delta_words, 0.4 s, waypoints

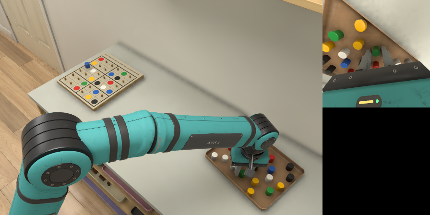R 279 862 505, 0 100 0, -100 0 6, 30. Camera 886, 0 73 69, 100 0 0

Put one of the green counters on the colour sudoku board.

R down 1 tipaway 0 close 18
